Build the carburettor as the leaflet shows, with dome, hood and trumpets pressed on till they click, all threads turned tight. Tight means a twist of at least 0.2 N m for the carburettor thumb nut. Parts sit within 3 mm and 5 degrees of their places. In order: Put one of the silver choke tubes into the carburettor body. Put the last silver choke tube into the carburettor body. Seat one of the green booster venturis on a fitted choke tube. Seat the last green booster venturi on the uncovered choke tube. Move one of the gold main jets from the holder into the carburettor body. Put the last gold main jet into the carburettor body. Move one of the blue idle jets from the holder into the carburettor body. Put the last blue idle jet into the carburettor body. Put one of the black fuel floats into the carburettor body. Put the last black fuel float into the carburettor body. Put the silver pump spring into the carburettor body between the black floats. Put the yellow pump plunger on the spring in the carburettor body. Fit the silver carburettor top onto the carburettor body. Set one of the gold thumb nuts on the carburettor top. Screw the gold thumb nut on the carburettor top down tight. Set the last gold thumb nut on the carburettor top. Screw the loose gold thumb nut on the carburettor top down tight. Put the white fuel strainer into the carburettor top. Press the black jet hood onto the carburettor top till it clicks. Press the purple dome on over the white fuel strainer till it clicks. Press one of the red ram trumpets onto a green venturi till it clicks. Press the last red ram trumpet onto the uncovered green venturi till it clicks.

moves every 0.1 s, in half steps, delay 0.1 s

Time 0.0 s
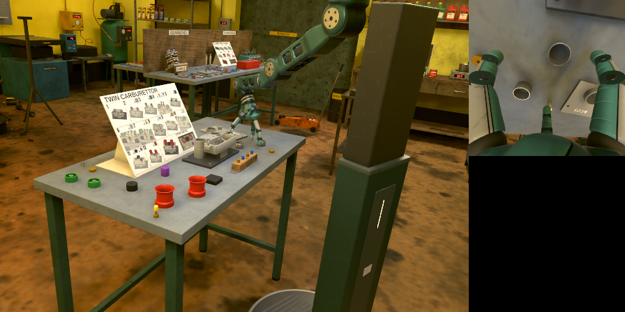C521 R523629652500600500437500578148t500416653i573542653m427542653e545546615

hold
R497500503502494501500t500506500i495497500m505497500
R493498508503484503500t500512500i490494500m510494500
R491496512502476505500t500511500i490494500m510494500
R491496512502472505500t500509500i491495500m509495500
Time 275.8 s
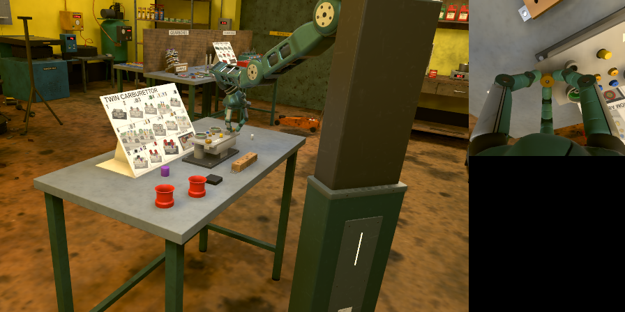C521 R505611627500600500401500484025t500480652i517510652m481511652e526544573

R498502499500388500500
R499502497502384501500
R501500498502384501500
R503500499500384500500i501501500
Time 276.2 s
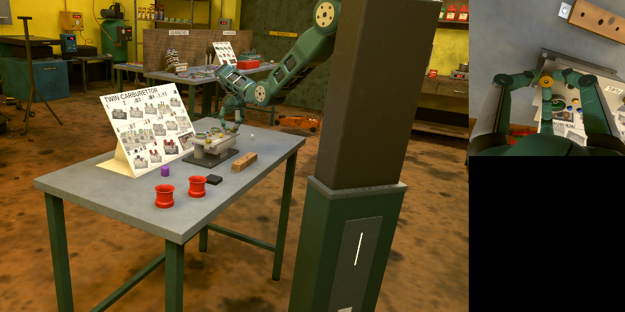C521 R505612627500600500443500418026t500478652i517510651m481511652e533560561

R502500501500384500500t500499500i502501501m499500501
R502500501500384500500
R502500501500398500500
R501500503502440501500
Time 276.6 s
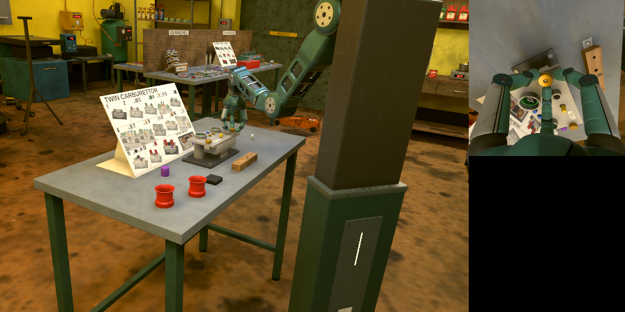C521 R505611627501600500522500402029t500477652i519511652m480512653e542568555

Ri501501500
hold
hold
Rt500503501i497498501m504498500
Rt500504501m505497500
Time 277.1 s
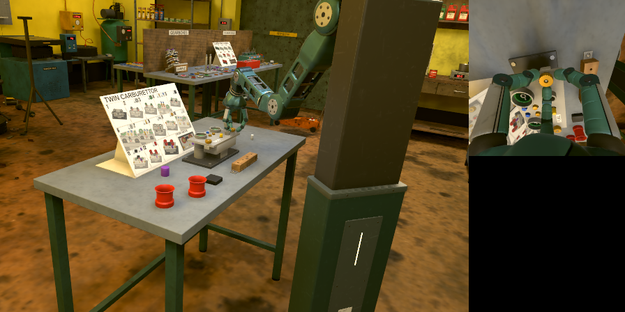C521 R505611627500600501538501407029t500477652i520511652m480511653e545569555

R501500498498502499500t500505500i496498500m505497500
R501500498498510499500t500502499i498499499m502499499
R501502498500548500500t500506497i494497497m506496496
R501502498500588500500t500509496i491495495m510494494
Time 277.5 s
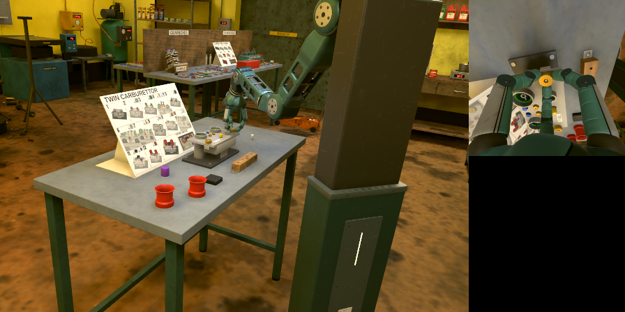C521 R505611627500600500532500405022t500479653i516509652m483510653e544568555

R501500498500610500500m509495495
R500498500500616500500t500510496m510494495
R500498500500616500500t500511495i491495495m511493494
R502498501501616498500t500511495i490494495m513492494
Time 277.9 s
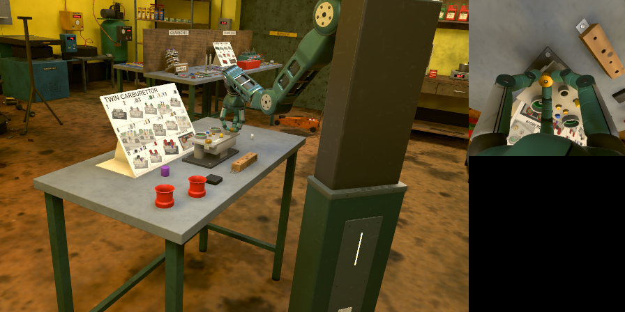C521 R505612627500600500456500410020t500480653i515508651m484509652e535562559

R502498501501616498500m513492493
R502498501500614500500
R502498501500602500500
R502498501500590500500
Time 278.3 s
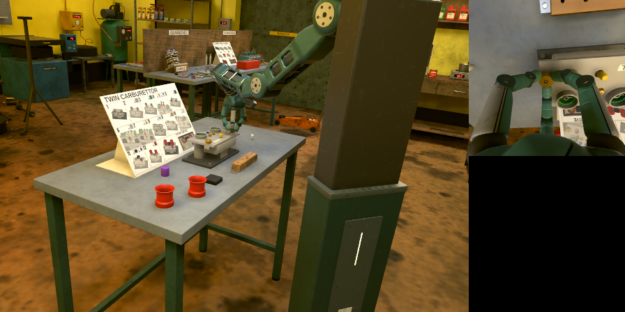C521 R505612627500600500407500462020t500481652i515509651m484509652e529552567

R504498499500574500500
R504498499500544500500
hold
hold
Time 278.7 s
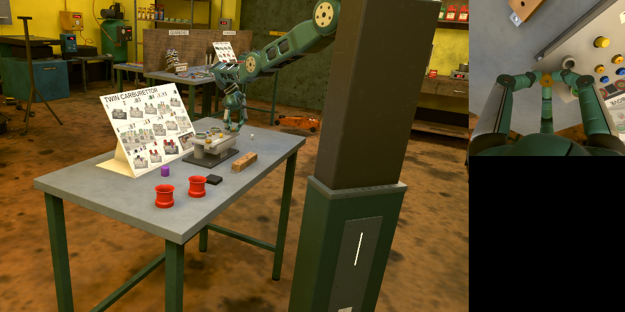C521 R505612627501600501401501513020t500482652i515509652m484509652e524537576

Rt500509496i490494495m512493494
R504498499499492502500t500504499i495497498m505497498
R503500499499464502500t500499500i501500500m500500499
R503500499499436502500t500499500m499500500
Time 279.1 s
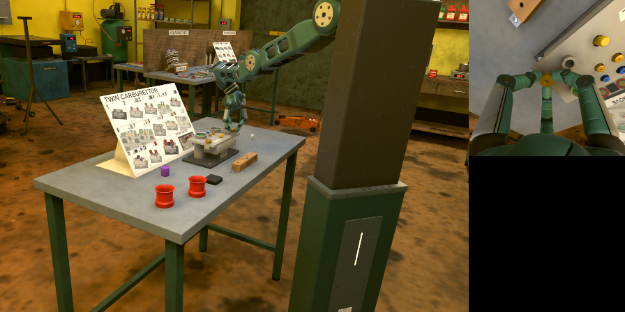C521 R505612627501600501401501512020t500481652i515509652m484509652e524537576

R503500499499416502500t500498500i501501500m499501500
R503500499500400500500t500498500i501501500m499501500
R501500498500388500500t500498499i501501499
R498502499500384500500t500498500m500500499
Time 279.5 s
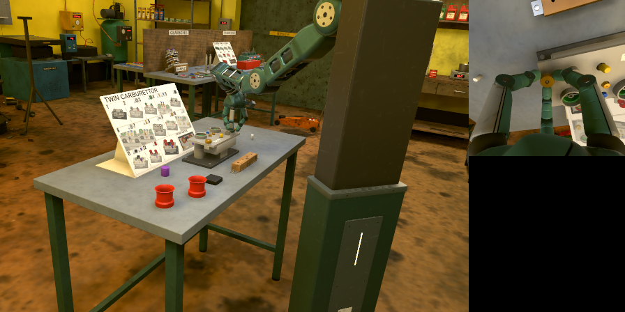C521 R505611627500600500414500449026t500479652i517510652m480511653e531556564

R498500499500384500500t500499500
R500500500502384501500
R502500501502382501500i501501501m499500500
R502500501500384500500t500499500i502501501
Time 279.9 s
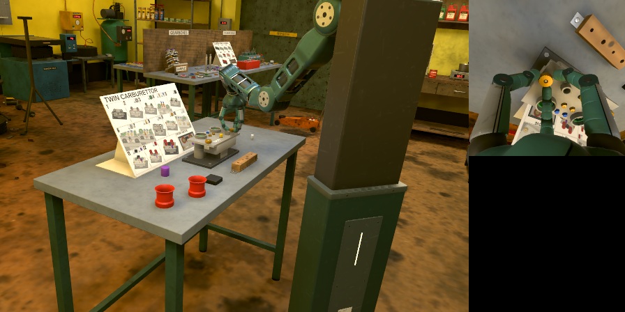C521 R505612627500600499470500404027t500478652i518511651m481511652e538565557

R502500501502398501500
R501500503502440501500
hold
hold
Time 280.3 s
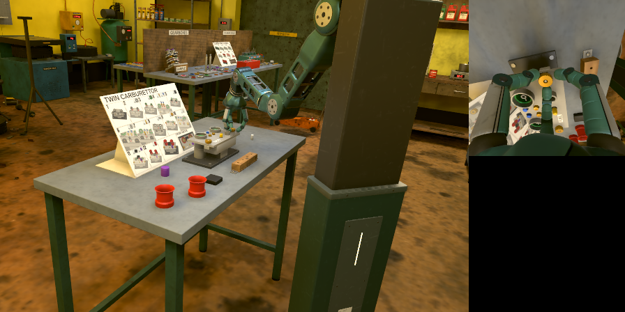C521 R505612627500600501537501407029t500477652i520511652m480511652e545569555

R501500498500500500500
hold
hold
Rt500503500i497498500m503499500
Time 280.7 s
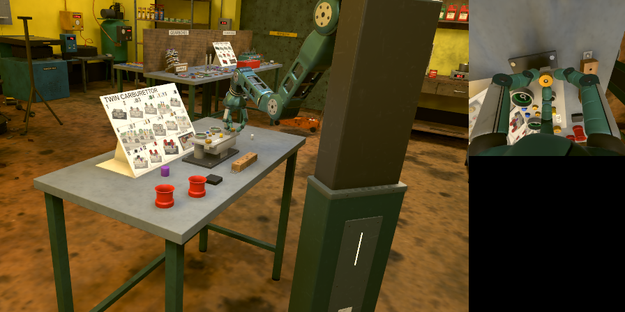C521 R505611627500600501538501407029t500477652i520511652m480511652e545569555

R500502500500502500500t500504500i496498500m503498500
Rt500504500m504498500
R500500500498510499500t500499500i496498500m504498500
R501500498498548499500t500502499i498499499m502499499
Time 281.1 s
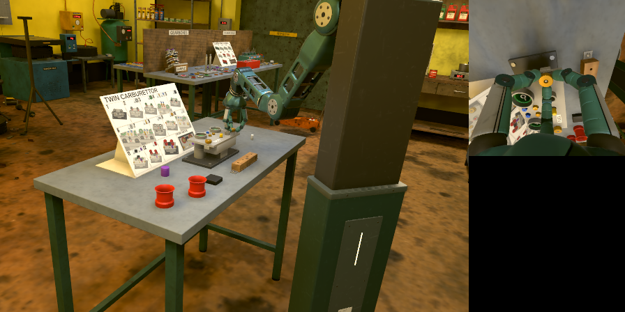C521 R505612627500600501536501407023t500479653i517510652m483510652e545569555

R501500498500590500500t500506498i494497497m506497497
R498500499502610501500t500510496i491495495m510494495
R499500502502614501500t500512495i489494494m512493493
R499500502500616500500
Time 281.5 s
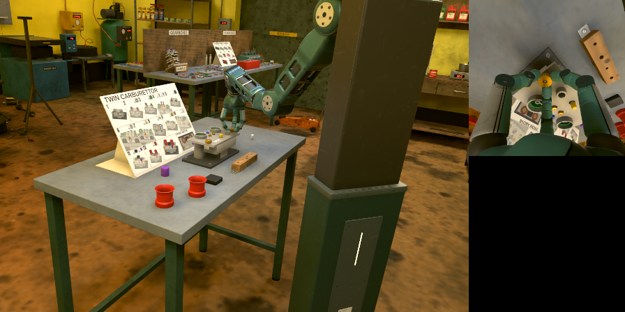C521 R505612626500600500475500403020t500479652i514508651m484509652e540566556

R501498503500616500500i491494495
R501498503500616500500m512493494
R501498503501614498500
R503498503501602498500
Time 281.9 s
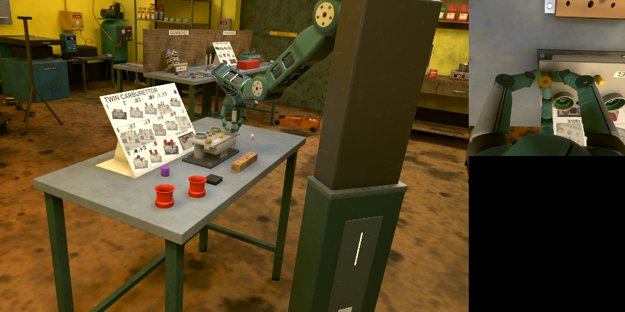C521 R505612626500600500412500453020t500480652i513508651m483510652e531556564

R503498503500588500500
R506498502499574502500
R506498502499546502500
hold
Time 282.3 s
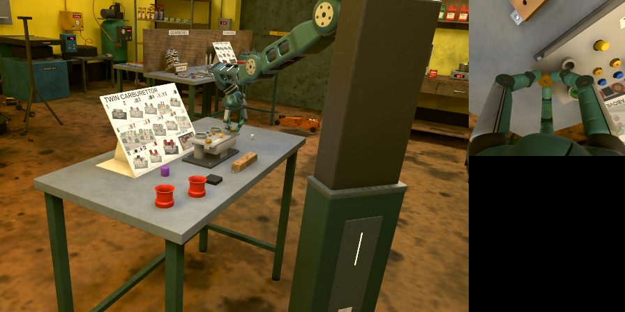C521 R504612627500600501401500510020t500480652i514508651m483510652e525540575

R506498500
hold
hold
Rt500507497i493496496m509494495
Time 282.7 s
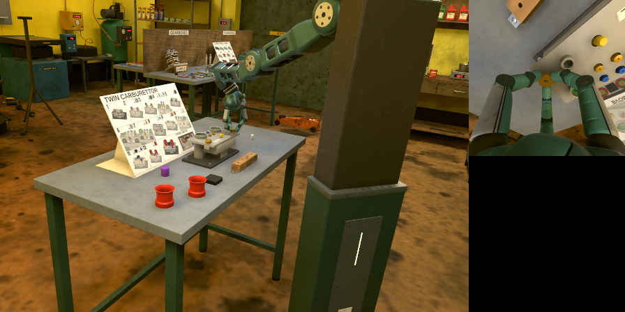C521 R504612627501600501401500514020t500481652i514508651m483510652e524537577

R506500502499492502500t500502499i498499499m503498499
R506500502499464502500t500499500i501500500m499500500
R504500499500436500500t500498500m499501500
R503500499500416500500t500498500i500500499m498501500
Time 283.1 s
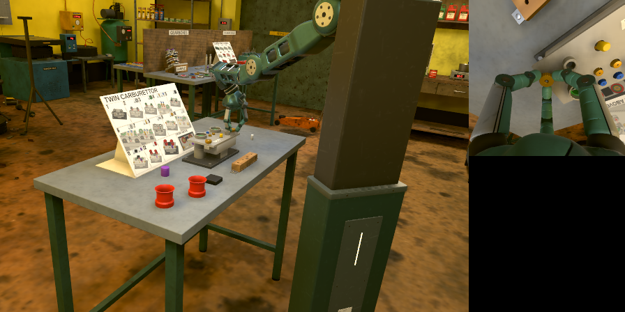C521 R505612627500600500400500498024t500480652i517510652m482510652e525540575

R500500500500400500500i500500499
R500502500500388500500
R501502498500384500500
R503500499500384500500
